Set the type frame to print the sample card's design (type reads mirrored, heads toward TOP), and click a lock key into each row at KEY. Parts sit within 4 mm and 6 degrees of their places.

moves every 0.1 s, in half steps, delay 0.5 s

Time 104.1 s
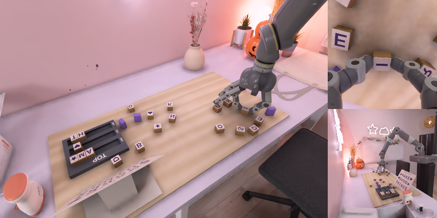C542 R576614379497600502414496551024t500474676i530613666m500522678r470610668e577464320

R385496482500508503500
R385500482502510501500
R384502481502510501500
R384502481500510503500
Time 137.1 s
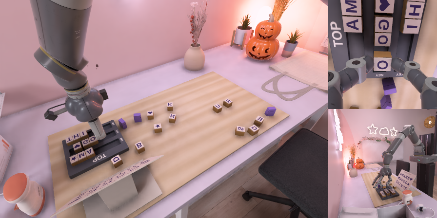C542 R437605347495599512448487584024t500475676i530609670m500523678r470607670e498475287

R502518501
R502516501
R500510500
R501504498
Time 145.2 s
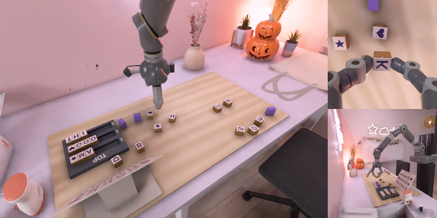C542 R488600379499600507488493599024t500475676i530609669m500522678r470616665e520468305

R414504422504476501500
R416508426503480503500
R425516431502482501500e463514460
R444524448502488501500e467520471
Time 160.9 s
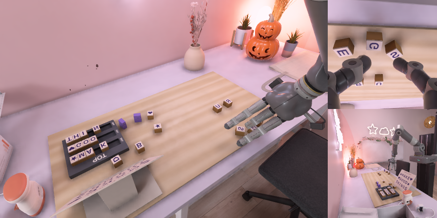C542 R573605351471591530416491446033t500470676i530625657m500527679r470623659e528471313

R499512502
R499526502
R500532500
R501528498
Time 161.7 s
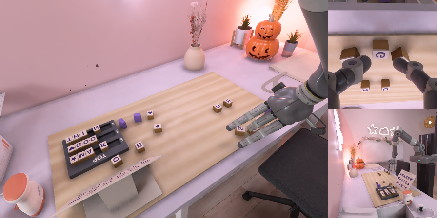C542 R575610351472591531415491449033t500470676i530625657m500527679r470623659e528474316

Rt500503500m500495499r500502498
Rt500504500m500494499
Rm500494500
Rt500504500m500495500r500502498
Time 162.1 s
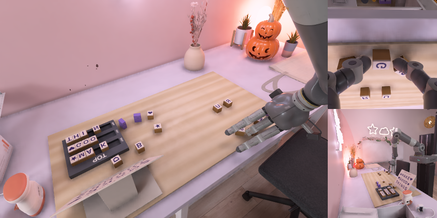C542 R575614351472591531415491449033t500470676i530625657m500527679r470623659e528478319

Rt500501500m500498499
Rt500502499i500495504m500495498r500499500
Ri500493506r500497502
Rt500504499i500492506m500495498r500497503
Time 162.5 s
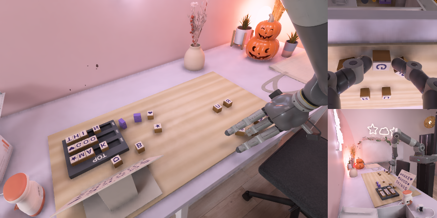C542 R575615351472591531415491449028t500472675i530625657m500524678r470623659e528479319

Ri500492506m500495499r500499501
Ri500492506
Ri500494504r500499501
R500494500i500494504
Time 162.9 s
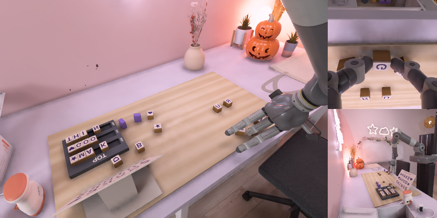C542 R575614351472591531415491449025t500473676i530622659m500522678r470619662e528479319

R500468500
R492440501500496500500
R459434504500472500500
R426446509499444502500
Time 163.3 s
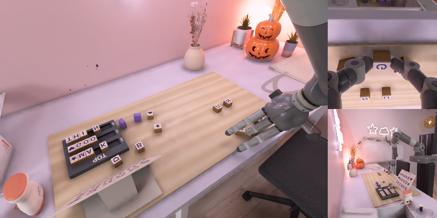C542 R575614351472591531415491449024t500474676i530612667m500522678r470616664e528479319

R409468513499428502500
R405486515499418502500
R406496513499416502500
R410498515499416502500
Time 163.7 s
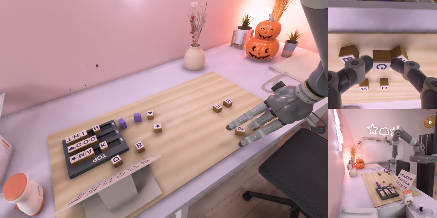C542 R573606351471591530417491445024t500474676i530608669m500522678r470615665e528472314

R414500513497416500500
R417500513496416502500
R419500511496418502500
R421500511499418502500
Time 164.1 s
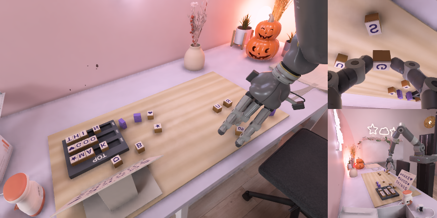C542 R553600353460591509459491409024t500474676i530607670m500522678r470615665e527464306

R421500511500418500500
R421500511498418499500
R423502509498418499500
R422502507498418499500
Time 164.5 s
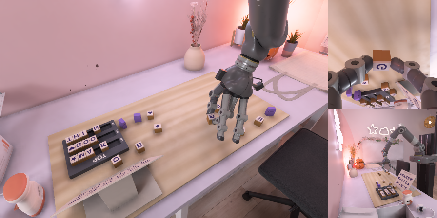C542 R537600354461591485514489402024t500474676i530607670m500522678r470615665e525466307

R421500505498418499500
R422500507500418500500
R424500505500418500500
R424500502500418500500
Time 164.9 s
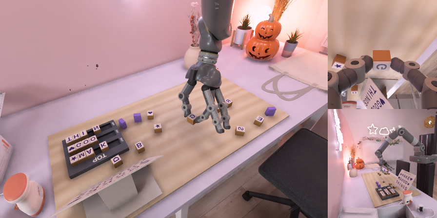C542 R518599356482591462575487435024t500474676i530607670m500522678r470615665e519472308

R422502501501418498500
R422500501501418498500
R422500501501418498500
R422500501501418498500
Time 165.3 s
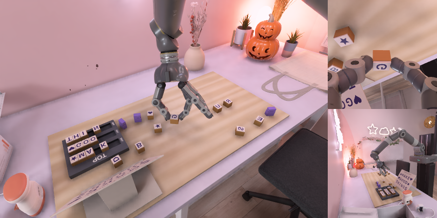C542 R501600357509590458599487493024t500474676i530607670m500522678r470615665e511479307

R422502498501418498500
R421500500503418500500
R419500498503418500500
R416500499503418500500
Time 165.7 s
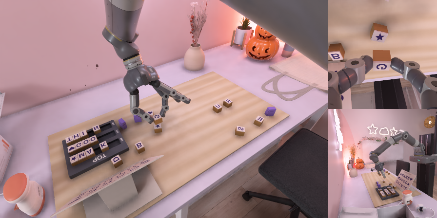C542 R485600358533590472583486553024t500474676i530607670m500522678r470615665e502486302

R412502500503418500500
R410502503502418501500
R407508503502422501500
R411514502503430503500
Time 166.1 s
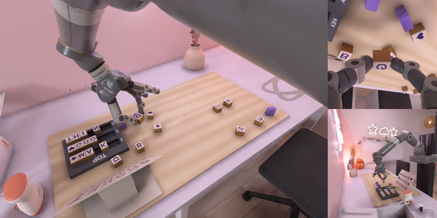C542 R467600358543590498536485592024t500474676i530607670m500522678r470615665e494490294

R432524502503450503500
R460528503502472501500
R483520504500490503500
R496506502
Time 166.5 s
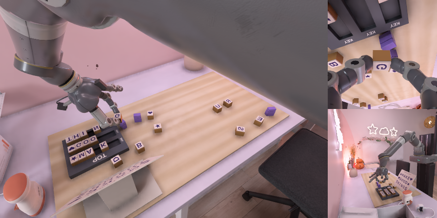C542 R448600359536590525474484595024t500474676i530607670m500522678r470615665e489491286

hold
hold
hold
hold
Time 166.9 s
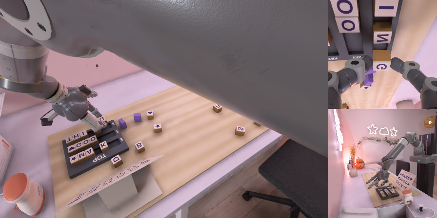C542 R434605359526590536445483582024t500474676i530607670m500522678r470615665e486495283

R502500501
hold
hold
R503500500
hold
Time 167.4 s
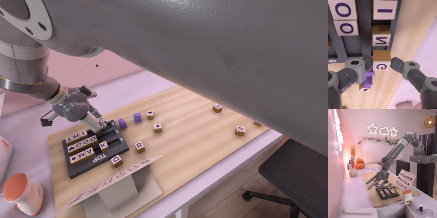C542 R434605359525590536445483582024t500474676i530607670m500522678r470615665e486495283

hold
R497510500500498500500
R496520499500496500500
R498522499
R500516500
R501510498
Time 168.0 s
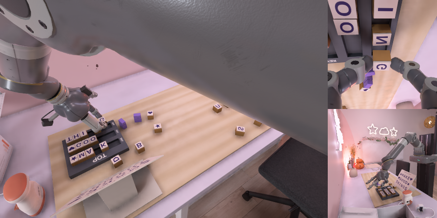C542 R435606359525590536446483582024t500474676i530607670m500522678r470615665e486495283

R501506498
R501502498498500499500
R500502500495500496500
R497504503491500495500
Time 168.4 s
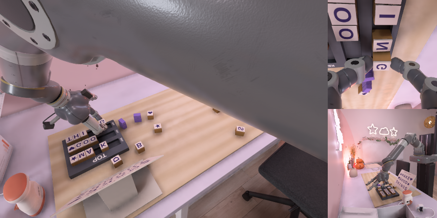C542 R434609359525590536444483581024t500474676i530607670m500522678r470615665e486497283

R496504505490498494500
R490502499493500496500
R482502490
R478500486498500499500
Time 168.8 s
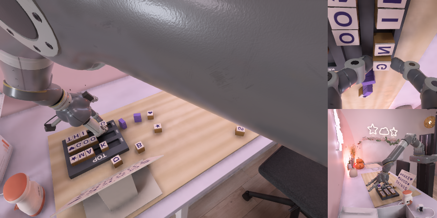C542 R434610359525590536444483581024t500474676i530607670m500522678r470615665e485498284

R479500487
R488500492
hold
hold
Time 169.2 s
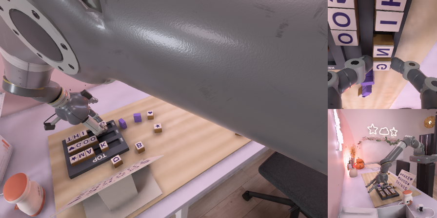C542 R433611359528591530443490582024t500474676i530607670m500522678r470615665e485503287

hold
Rt500501500m500497499
R500500500t500499500m500499500
Rt500499500m500502500
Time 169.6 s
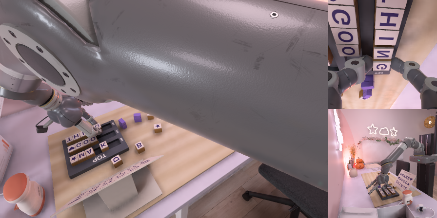C542 R429611357529591530443491582024t500474676i530607670m500522678r470615665e484507286

Rt500497500m500503500
hold
hold
Rm500501500
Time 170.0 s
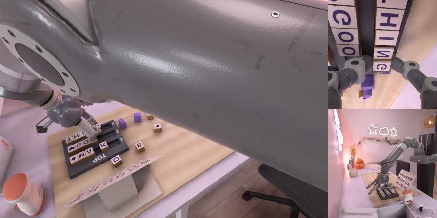C542 R429611357529591530443491582025t500474676i530607670m500522678r470615665e484507286

Rt500499500
R511488502499502502500
R533466502499504502500t500499500
R563454504499510504500t500501500i500507495m500501500r500504497
